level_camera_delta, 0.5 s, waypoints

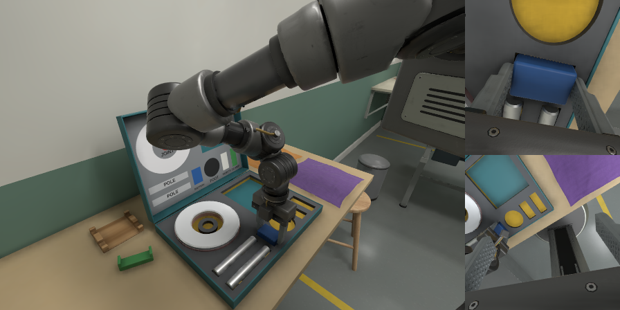R 246 86 733, 0 100 0, 90 0 43, 110. L 116 502 484, 0 100 0, 73 0 -69, 61. Base. Camera 546, 1 47 88, 100 -2 0

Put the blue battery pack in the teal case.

R500500500 L500503501500500500494
